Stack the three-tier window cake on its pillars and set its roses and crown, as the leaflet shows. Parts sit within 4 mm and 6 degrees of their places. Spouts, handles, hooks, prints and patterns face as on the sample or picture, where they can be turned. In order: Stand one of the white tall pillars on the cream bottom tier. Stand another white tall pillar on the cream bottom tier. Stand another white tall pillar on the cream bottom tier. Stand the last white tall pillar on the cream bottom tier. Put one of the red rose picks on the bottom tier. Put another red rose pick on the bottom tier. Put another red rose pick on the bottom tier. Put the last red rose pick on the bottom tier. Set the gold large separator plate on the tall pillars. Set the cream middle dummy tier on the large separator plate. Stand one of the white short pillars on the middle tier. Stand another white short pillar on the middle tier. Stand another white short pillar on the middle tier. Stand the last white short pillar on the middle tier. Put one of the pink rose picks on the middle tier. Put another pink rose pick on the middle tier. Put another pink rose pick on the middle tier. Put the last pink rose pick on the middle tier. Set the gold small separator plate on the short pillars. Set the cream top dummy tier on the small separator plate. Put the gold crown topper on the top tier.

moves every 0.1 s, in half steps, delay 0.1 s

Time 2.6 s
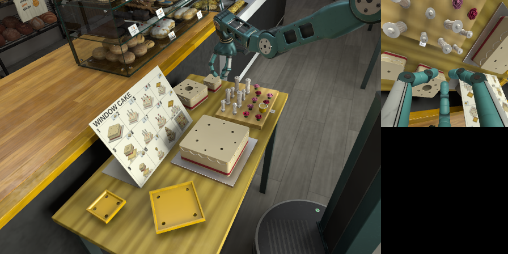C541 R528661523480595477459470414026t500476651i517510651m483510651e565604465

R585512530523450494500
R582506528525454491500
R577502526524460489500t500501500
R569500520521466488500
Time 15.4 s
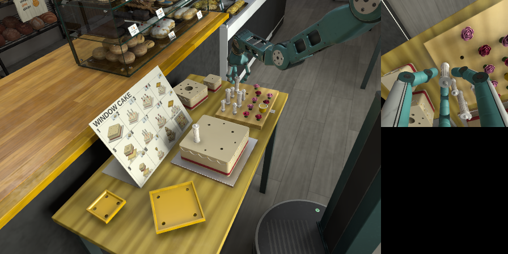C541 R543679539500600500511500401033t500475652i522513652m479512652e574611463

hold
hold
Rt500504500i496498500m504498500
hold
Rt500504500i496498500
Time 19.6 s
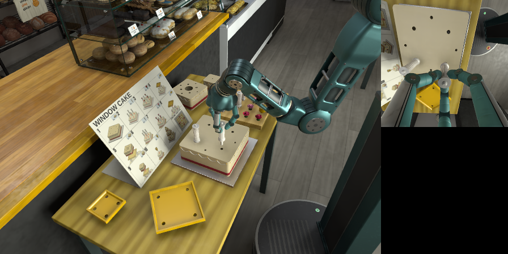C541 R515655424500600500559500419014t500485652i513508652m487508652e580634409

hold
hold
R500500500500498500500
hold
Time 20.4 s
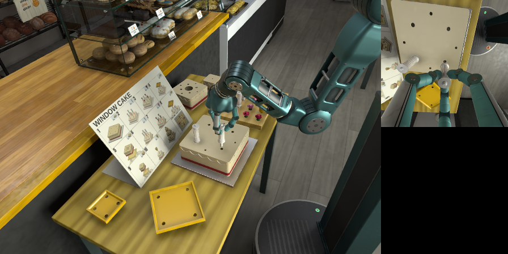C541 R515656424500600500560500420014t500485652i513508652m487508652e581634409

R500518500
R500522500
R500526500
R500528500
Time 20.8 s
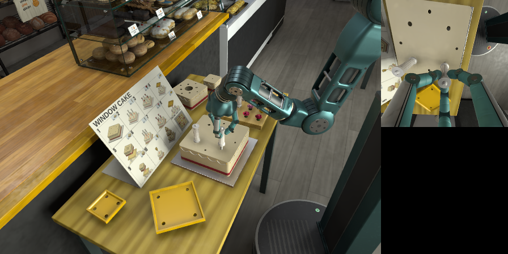C541 R515661424500600500560500420014t500485652i513508652m487508652e584635409

R500526500
R500516500
hold
hold
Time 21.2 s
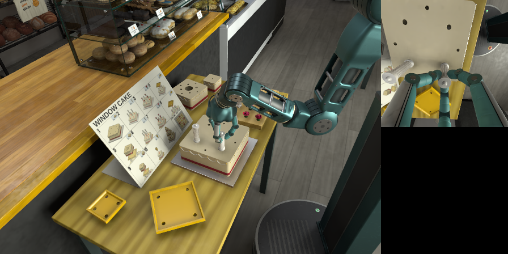C541 R515664424500600500560500420014t500485652i513508652m487508652e585635409

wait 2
Rt500505498i493496497m506496497
Rt500499500i499500500m501500500
Ri501500500m499500500
Rt500498500i501501500m499501500
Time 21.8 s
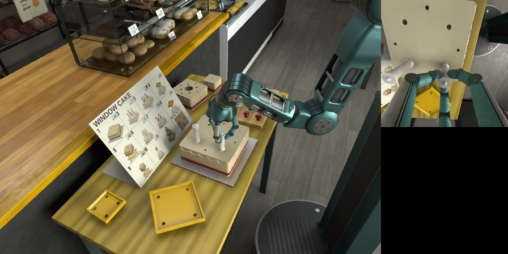C541 R515664424500600500560500420017t500483652i515508653m485508652e585635409

Ri502501499m498501499
Rt500497500i502501500m498501500
Rt500495500i505503500m495503500
Rt500495500
Rt500496500i504502500
hold
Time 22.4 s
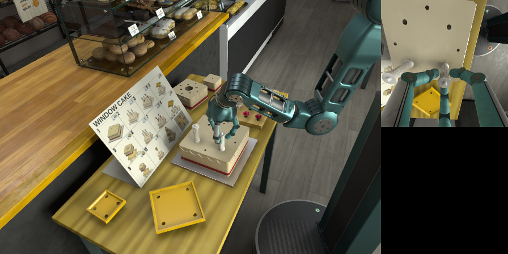C541 R515664424500600500560500420029t500477652i520511652m480511652e585635409

R500494500
R500484500
R500468500
R500452500m499500500
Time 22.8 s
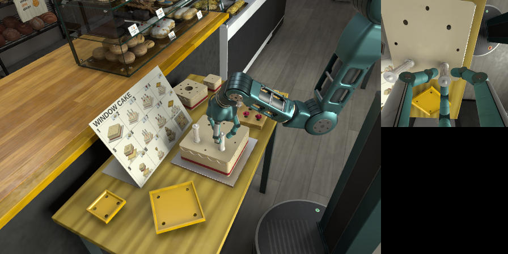C541 R515661424500600500560500420031t500476652i521512652m480512652e584635409

R503442508500502500500t500499500i501501500m498501500
R506442523500506500500
R515452548500510500500
R525468576500512500500
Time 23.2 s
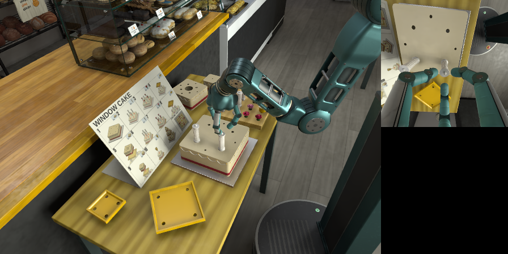C541 R517650429499600500556500417033t500475652i521512652m478513652e578633410

R532482597500514500500
R535494604500514500500
R533504607502514499500
R533512607501514497500
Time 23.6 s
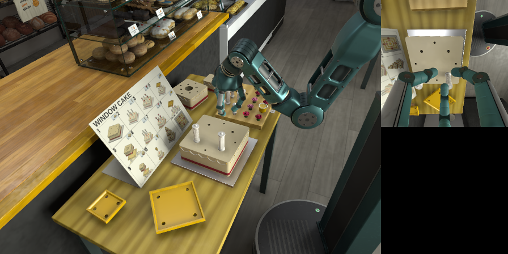C541 R523647447499600499549500413033t500475652i522512652m478513652e579633417

R535514604502514499500
R534518603502514499500
R534520603502514499500
R533522605500516500500
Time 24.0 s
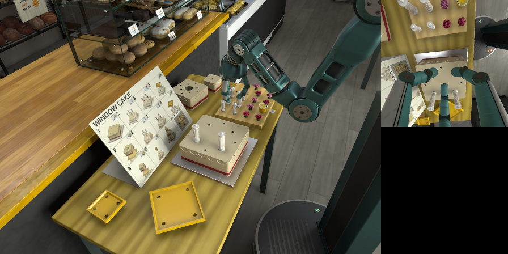C541 R530651469500600500540500408034t500475652i522512652m478513652e580633424

R532524603500516500500
R534530603502514499500
R533536599503514501500
R531544595503514501500
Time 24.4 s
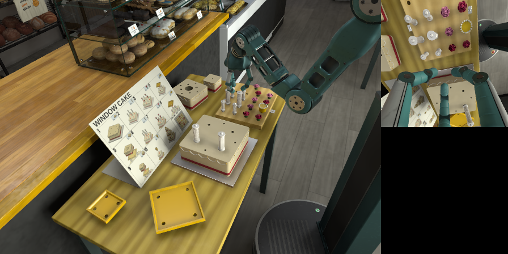C541 R537657491500600499530499405034t500475652i522513652m478513652e581631433

R526554580502514499500
R519562559502512499500
R508564533502508499500
R502564512
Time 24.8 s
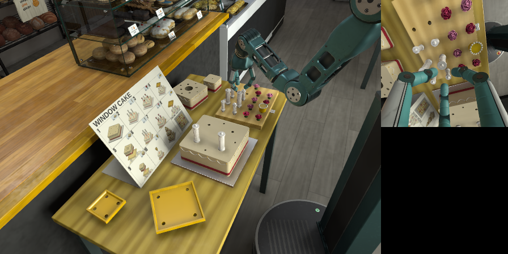C541 R542670507500600499520499402034t500475652i522513652m478513652e582629437

R500554500
R499538498
R499522498
hold
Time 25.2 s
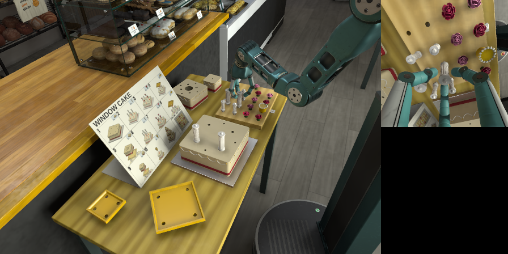C541 R542679507500600499520499402034t500475652i522513652m478513652e583630436

hold
hold
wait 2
Rt500504500i496498500m504498500
hold
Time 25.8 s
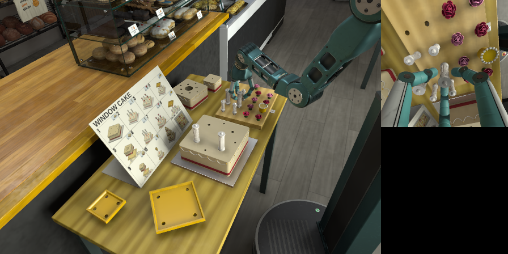C541 R542679507500600500520500402033t500475652i522512652m478513652e583630436

Rt500504500i496498500
Rt500504500i496498500m504498500
Rt500504500i496498500m504498500
Rt500504500i496498500
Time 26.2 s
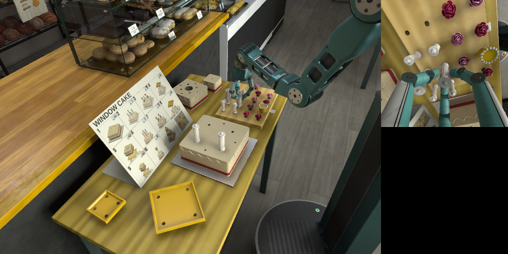C541 R542679507500600500520500402021t500481652i516509653m483510652e583630436

Rt500504500i496497500m504498500
Rt500504500i496497500m504498500
Rt500499500i499499500m501500500
Rt500503498i494497497m505497497
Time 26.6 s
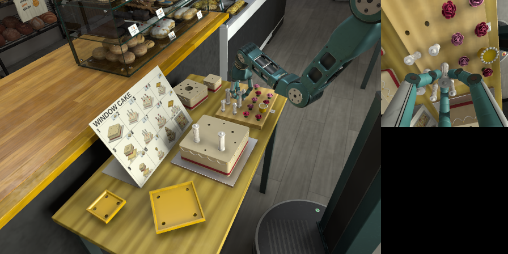C541 R542679507500600500520500402017t500484653i514508653m485509653e583630436

Rt500508496i489494493m510494494
Rt500511494i486492491m513492492
R500486500t500510495i487492492
R500460500i488493493
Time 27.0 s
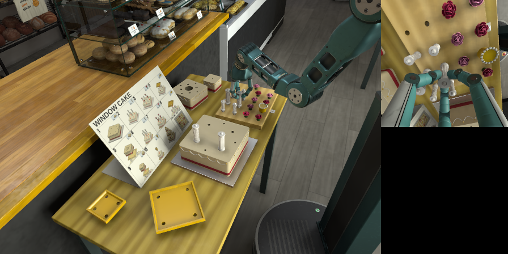C541 R542678507500600500520500402014t500485651i513507652m486508652e583630436

R497434497t500509496
R492420490
R481420475
R468428456500500500500
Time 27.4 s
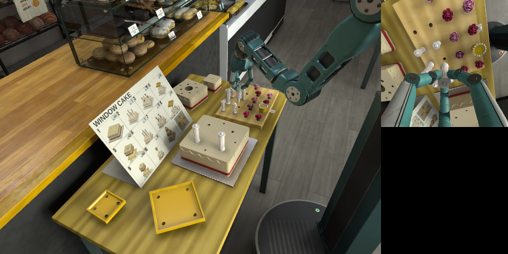C541 R540663504500600500520500402014t500485651i513507652m486508652e580629437

R453442438
R444460426
R440478419
R437490416
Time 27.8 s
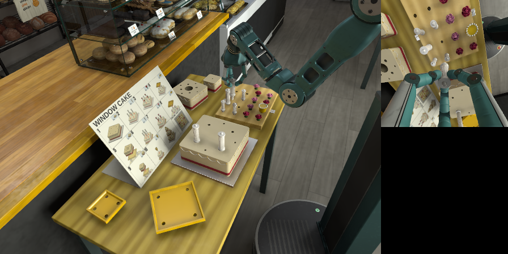C541 R529654490500600501520501402014t500485651i513507652m486508652e575629433

R437500416
R437504416
R437506418
R440504421
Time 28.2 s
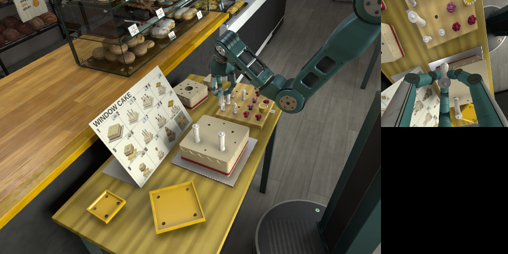C541 R516654472500600501520501402014t500485651i513507652m486508652e570629426

R448504431
R457504443
R468504458
R480502473
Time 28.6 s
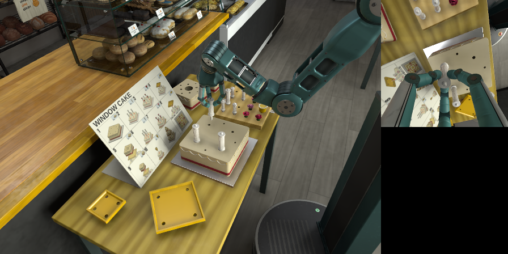C541 R507655460500600500520500402014t500485651i513507652m486508652e565627422

R489500487
hold
hold
Ri488492493m512492493
Ri488492493m511492493
